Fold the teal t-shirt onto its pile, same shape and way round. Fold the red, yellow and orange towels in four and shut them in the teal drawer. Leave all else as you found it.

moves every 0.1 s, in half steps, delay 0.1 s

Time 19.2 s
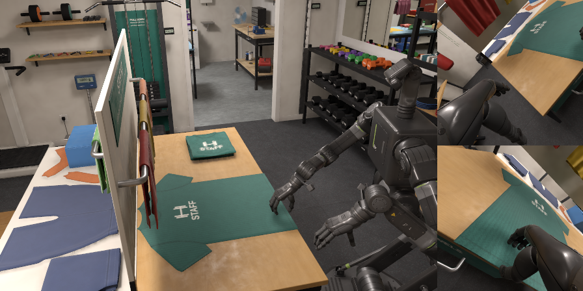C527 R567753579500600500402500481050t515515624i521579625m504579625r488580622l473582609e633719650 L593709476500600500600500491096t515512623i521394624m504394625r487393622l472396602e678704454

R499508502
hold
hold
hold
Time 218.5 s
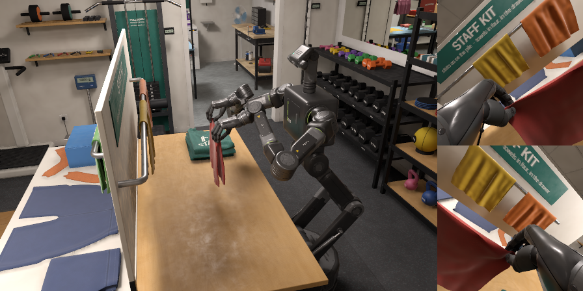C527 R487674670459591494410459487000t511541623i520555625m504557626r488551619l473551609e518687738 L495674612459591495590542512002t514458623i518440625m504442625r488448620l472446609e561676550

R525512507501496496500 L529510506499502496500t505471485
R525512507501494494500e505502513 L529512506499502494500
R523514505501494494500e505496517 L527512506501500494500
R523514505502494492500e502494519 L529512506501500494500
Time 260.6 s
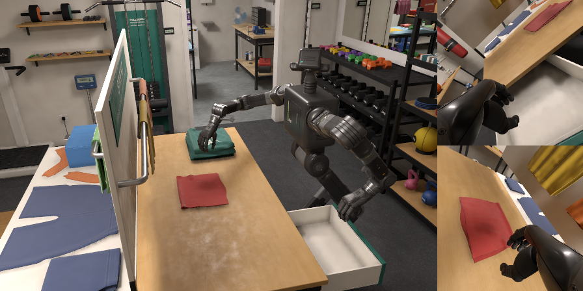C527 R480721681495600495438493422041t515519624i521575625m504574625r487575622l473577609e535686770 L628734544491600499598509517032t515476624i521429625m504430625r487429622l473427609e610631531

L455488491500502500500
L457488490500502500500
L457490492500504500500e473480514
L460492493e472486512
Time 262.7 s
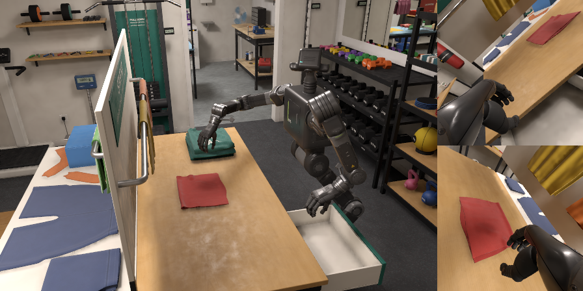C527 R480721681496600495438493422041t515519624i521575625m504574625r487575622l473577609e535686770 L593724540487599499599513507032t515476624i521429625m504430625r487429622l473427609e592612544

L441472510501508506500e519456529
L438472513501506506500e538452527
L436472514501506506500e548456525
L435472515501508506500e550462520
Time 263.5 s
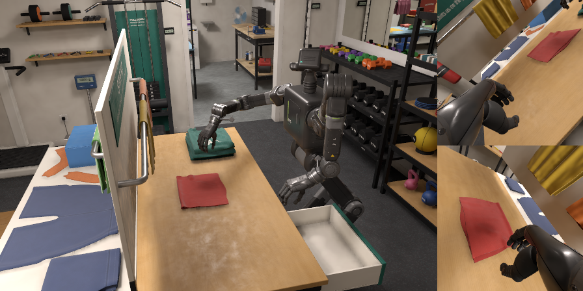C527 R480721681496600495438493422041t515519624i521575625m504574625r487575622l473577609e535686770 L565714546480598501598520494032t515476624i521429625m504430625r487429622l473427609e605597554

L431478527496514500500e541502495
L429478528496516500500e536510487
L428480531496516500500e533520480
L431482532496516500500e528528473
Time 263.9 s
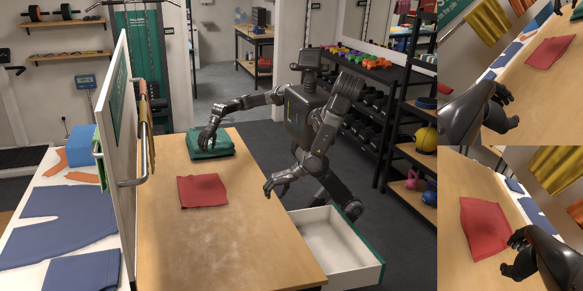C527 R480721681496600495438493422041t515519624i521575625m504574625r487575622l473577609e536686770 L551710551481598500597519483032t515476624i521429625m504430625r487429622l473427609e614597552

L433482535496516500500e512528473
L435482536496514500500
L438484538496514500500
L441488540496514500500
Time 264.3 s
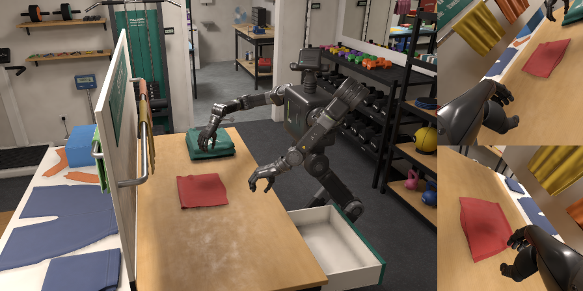C527 R480721681495600495438493422041t515519624i521575625m504574625r487575622l473577609e535686770 L537706558482598499594517472032t515476624i521429625m504430625r487429622l473427609e616602548

L443488540497514499500e453502503
L447488538498512501500e450500506
L450490535496512502500
L454492535498512501500e461508501
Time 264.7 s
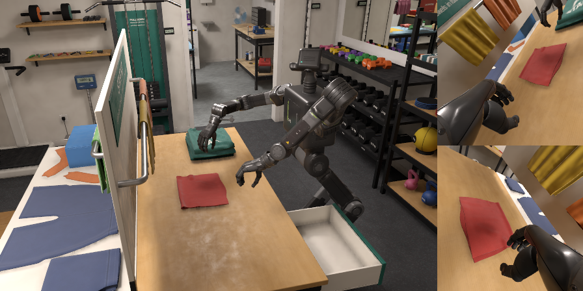C527 R480721681496600495438493422041t515519624i521575625m504574625r487575622l473577609e535686770 L524704566482598499591516463032t515476624i521429625m504430625r487429622l473427609e606602548

L458494533497510499500e468510501
L463494531497508499500e467506505
L466494528498508501500e466502508
L471494523498508501500e469500509
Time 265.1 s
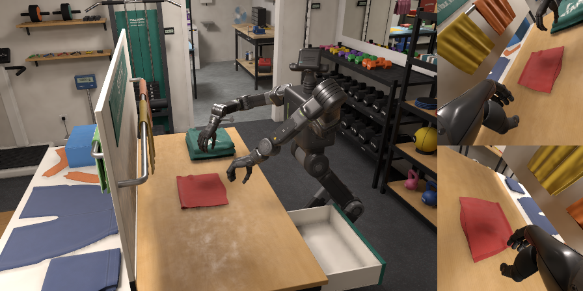C527 R480721681496600495438493422041t515519624i521575625m504574625r487575622l473577609e535686770 L516704573483599498589514456032t515476624i521429625m504430625r487429622l473427609e597604549

L483496516e483500505
Le496502500
hold
hold
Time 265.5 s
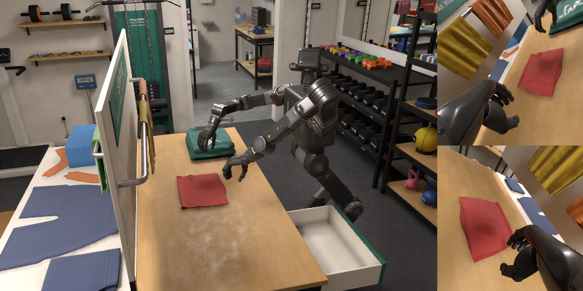C527 R480721681496600495438493422041t515519624i521575625m504574625r487575622l473577609e535686770 L512703576483599497587514453032t515476624i521429625m504430625r487429622l473427609e593603551

hold
L502498499
L504498498
hold
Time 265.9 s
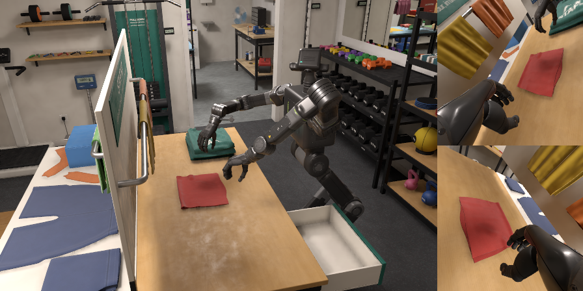C527 R480721681496600495438493422041t515519624i521575625m504574625r487575622l473577609e536686770 L512703576483598498587514453032t515476624i521429625m504430625r487429622l473427609e593604550

hold
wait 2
L501496497501498502500
L499492492503494503500
L498490486507490501500
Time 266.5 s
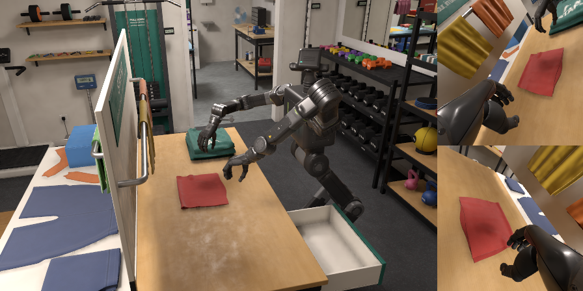C527 R480721681496600495438493422041t515519624i521575625m504574625r487575622l473577609e536686770 L512703575482598498587515454032t515476624i521429625m504430625r487429622l473427609e594604549

L495486478510486502500
L493484473511482504500
L495484467514478507500e542534460
L496482460518476507500e546538461
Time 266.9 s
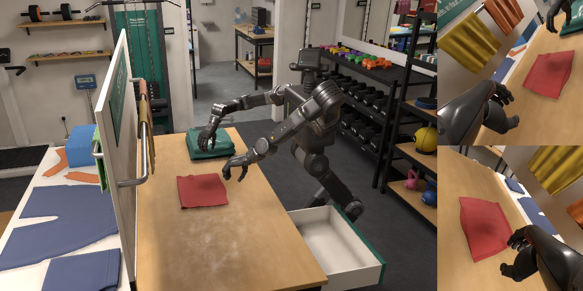C527 R480721681496600495438493422041t515519624i521575625m504574625r487575622l473577609e536686770 L511701571480598502591519464032t515476624i521429625m504430625r487429622l473427609e598606547

L496480456522474506500e548540464
L495482452525470507500
L495484452528468505500
L498488451533466506500e546550471
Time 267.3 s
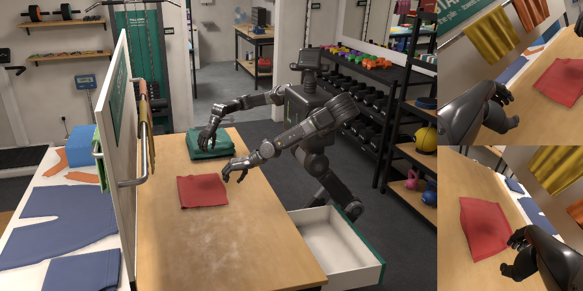C527 R480721681496600495438493422041t515519624i521575625m504574625r487575622l473577609e536686770 L510697563474596513595528485032t515476624i521429625m504430625r487429622l473427609e608616538

L498488451535466507500e550564470
L499496452540466507500e552588465
L500502454544468505500e552592469
L500508459544470505500e542598476
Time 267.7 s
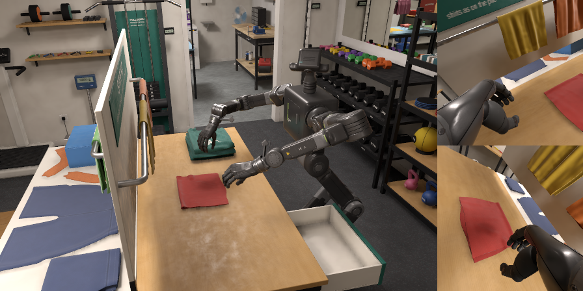C527 R480721681496600495438493422041t515519624i521575625m504574625r487575622l473577609e535686770 L509695553465589530593532517032t515476624i521429625m504430625r487429622l473427609e619629532

L498516464541474504500e536602482
L496528471536480502500e528610488
L493540479527486502500e519620498
L490550487515494500500e508620503
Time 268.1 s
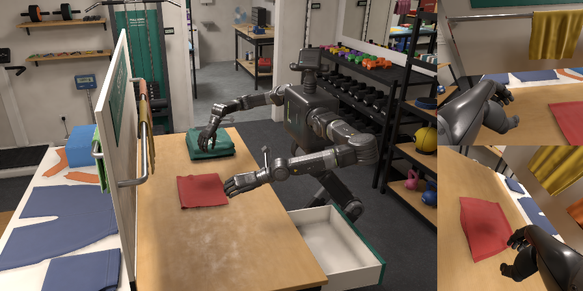C527 R480721681496600495438493422041t515519624i521575625m504574625r487575622l473577609e536686770 L508699546455576547587525543032t515476624i521429625m504430625r487429622l473427609e627651528

L483562501502504499500e489620511
L476572519489514496500e475616517
L465576539481522495500
L455572556474532496500
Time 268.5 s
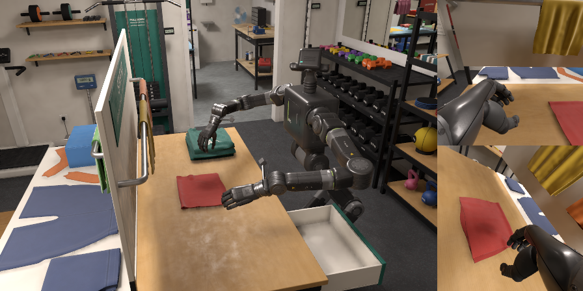C527 R480721681496600495438493422041t515519624i521575625m504574625r487575622l473577609e536686770 L505712546457574551588522542032t515476624i521429625m504430625r487429622l473427609e625677530

L447564575469538498500e422590536
L440554593465544500500e410580543
L436540606465548500500e399566548
L437524612464550502500e393548550
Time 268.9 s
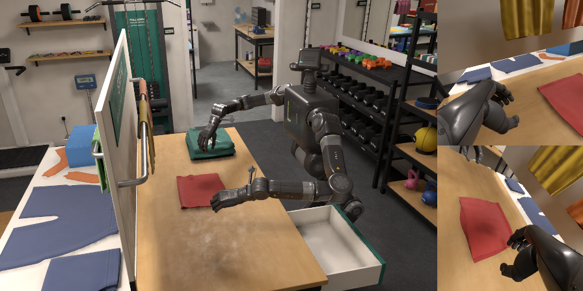C527 R480721681496600495438493422041t515519624i521575625m504574625r487575622l473577609e535686770 L494727560471585544596526512032t515476624i521429625m504430625r487429622l473427609e609696537

L439512617463552505500e395534554
L442498618465554509500e395520556
L447488616465552509500e398508557
L456480610463550511500e406498555
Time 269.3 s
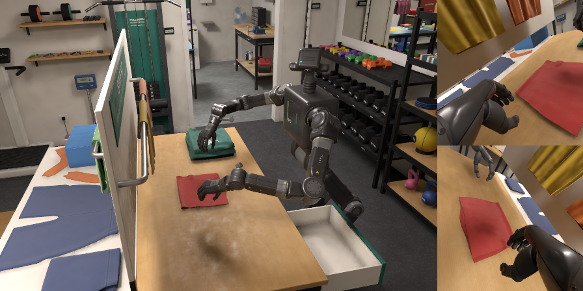C527 R480721681496600495438493422041t515519624i521575625m504574625r487575622l473577609e535686770 L481731584483594529591526468032t515476624i521429625m504430625r487429622l473427609e586704548

L463472603465548511500e415490556
L470470593468544512500e423482553
L475468583470540511500e432478549
L481468573472536510500e441478545
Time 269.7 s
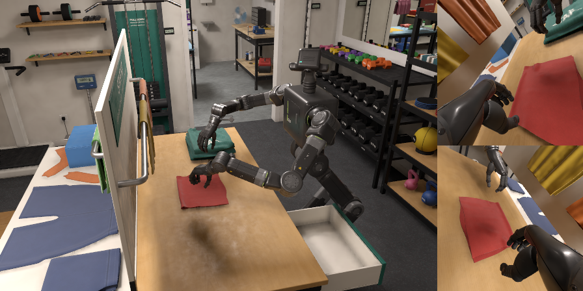C527 R480721681496600495438493422041t515519624i521575625m504574625r487575622l473577609e536686770 L472726605483598510572519433032t515476624i521429625m504430625r487429622l473427609e567702560

L486470563475532508500e448478542
L489474550480526509500e459480535
L492476538483520507500e469482529
L495482528489516505500
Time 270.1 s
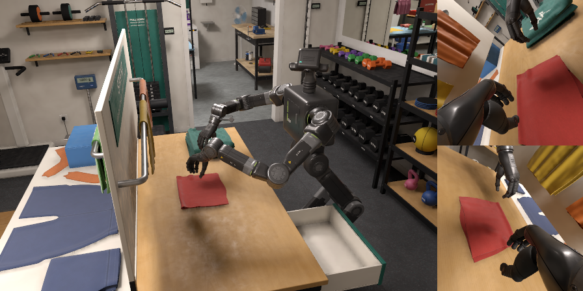C527 R480721681496600495438493422041t515519624i521575625m504574625r487575622l473577609e536686770 L468721618478597496552509415032t515476624i521429625m504430625r487429622l473427609e557698568

L499488518493510503500
L501494508
hold
hold
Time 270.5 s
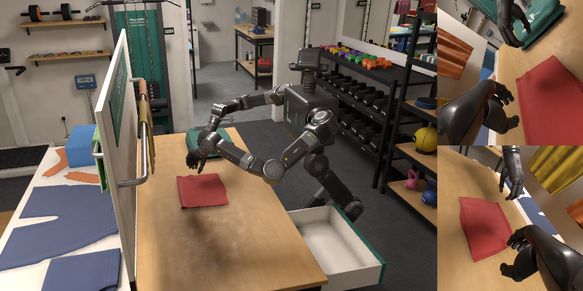C527 R480721682496600495438493422041t515519624i521575625m504574625r487575622l473577609e536686770 L467718623475597492545504411032t515476624i521429625m504430625r487429622l473427609e553696571

hold
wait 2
L503498497
hold
hold
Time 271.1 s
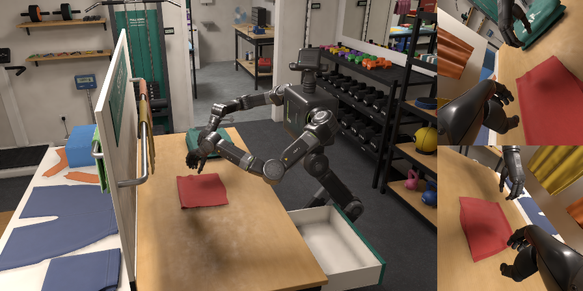C527 R480721681496600495438493422041t515519624i521575625m504574625r487575622l473577609e536686770 L467718622475597492546504411032t515476624i521429625m504430625r487429622l473427609e553696571

hold
E490498
E467493
E434485
E402477
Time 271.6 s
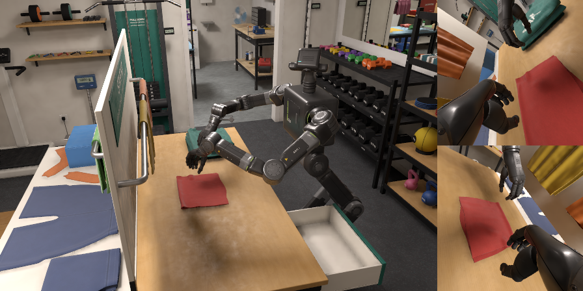C527 R480721681496600495438493422041t515519624i521575625m504574625r487575622l473577609e536686770 L467718622475597492546504411032t515476624i521429625m504430625r487429622l473427609e553696571

E378471
E367468
E370469
E388474
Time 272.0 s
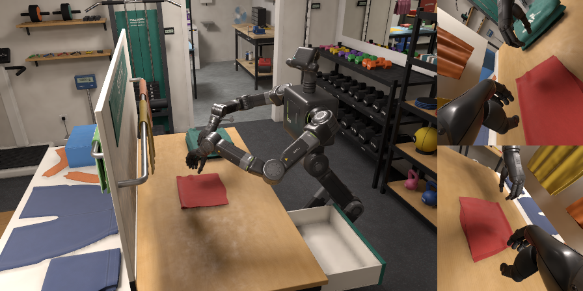C527 R480721681496600495438493422041t515519624i521575625m504574625r487575622l473577609e536686770 L467718622475597492546504411032t515476624i521429625m504430625r487429622l473427609e553696571

E417481
hold
hold
hold
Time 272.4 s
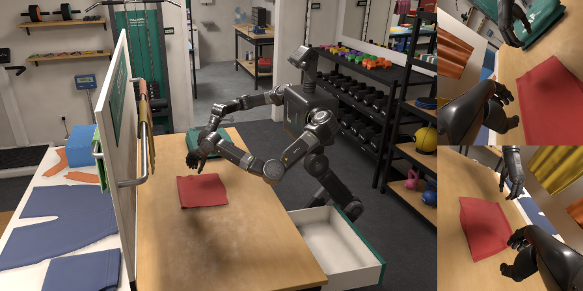C527 R480721681496600495438493422041t515519624i521575625m504574625r487575622l473577609e536686770 L467718622475597492546504411032t515476624i521429625m504430625r487429622l473427609e553696571

hold
hold
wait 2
R511498488500492500500t500495500i500505500m500505500r500505500l500505500 L496504501500502502500t500505500i500496500m500496500r500496500l500496500
R519498477502486502500t500490500i500510500m500510500r500510500l500507500 L489508506t500510500i500490500m500490500r500490500l500492500
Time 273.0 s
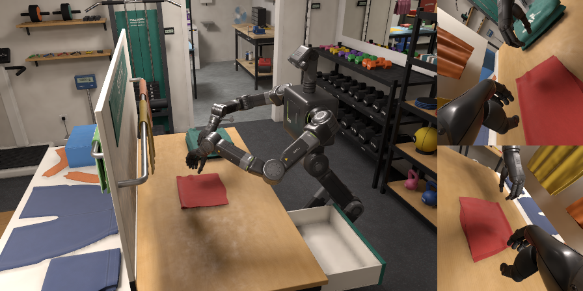C527 R480721681496600495438493421041t515519624i521575625m504574625r487575622l473577609e536686770 L467718622475597492545504411032t515476624i521429625m504430625r487429622l473427609e553696571

R523500468502484502500 L484512509498504502500t500514500i500487500m500487500r500487500l501489500
R524502464502482500500 L480514510497504504500m500490500
R527504461504478501500l500502500 L479518512499504504500
R527506457504476503500l500502500 L478522510499504504500l499497500
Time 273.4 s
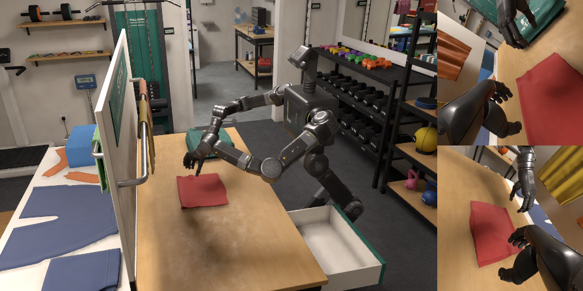C527 R484722675495600496449494414060t515509624i521584625m504584625r487585622l472584609e534687767 L463722624473596491543504410058t515490624i521417625m504417625r487416622l473416609e551695574

R526510452504474503500l500502500 L478524510497504505500
R525514450504472503500 L478526510497504505500
R523516450504472503500l500501500 L479528512497506505500
R523520448504470503500 L480530510497506505500
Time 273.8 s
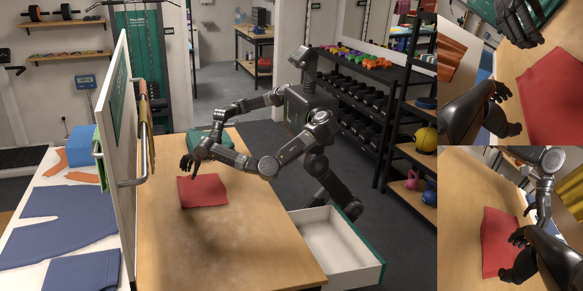C527 R489724665494600497467496406061t515509624i521584625m504584625r487585622l472586609e530689761 L457727627470595491540504408060t515491624i521416625m504416625r487415622l472413609e549695579

R519522447505470503500 L480532508497504505500
R517524446505470503500 L482532507499504504500
R515526450504472503500 L484532507
R514530452504472503500 L487532505
